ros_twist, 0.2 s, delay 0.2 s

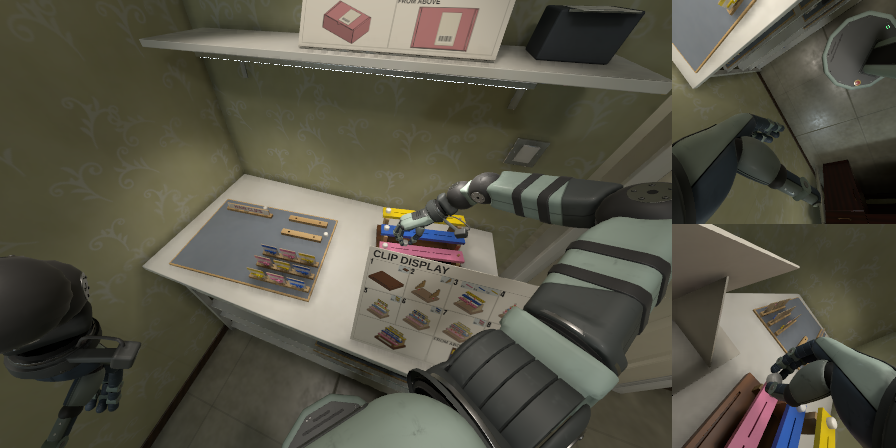R 414 -409 184, -3 6 -100, 54 84 4, 12, tips 13 26 104, 20 49 106, 5 51 106, -8 36 48. L 265 248 338, -71 44 -55, -62 0 79, 81, tips 13 10 103, 18 -89 104, 3 -90 105, -11 -90 102. Base. Head -26 47. Camera 125 -37 717, 61 -29 -73, -43 -90 0

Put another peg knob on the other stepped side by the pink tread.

right_twist: {linear: {x: -0.073, y: -0.221, z: -0.027}, angular: {x: -0.07, y: -0.05, z: 0.27}}
right_gripper: {position: 0.000}
right_thumb: {thumb_x: 0.000, thumb_y: 0.000, thumb_z: 0.000}
right_index: {index_x: 0.000, index_y: 0.000, index_z: 0.000}
right_middle: {middle_x: 0.000, middle_y: -0.005, middle_z: 0.000}
right_ring: {ring_x: 0.000, ring_y: 0.000, ring_z: 0.000}
left_twist: {linear: {x: 0.000, y: 0.000, z: 0.000}, angular: {x: 0.00, y: 0.00, z: 0.00}}
left_gripper: {position: 0.081}
left_thumb: {thumb_x: 0.000, thumb_y: 0.000, thumb_z: 0.000}
left_index: {index_x: 0.000, index_y: 0.000, index_z: 0.000}
left_middle: {middle_x: 0.000, middle_y: 0.000, middle_z: 0.000}
left_ring: {ring_x: 0.000, ring_y: 0.000, ring_z: 0.000}
cmd_vel: {linear: {x: 0.000, y: 0.000}, angular: {z: 0.00}}
head: {pan: 0.00, tilt: 0.00}
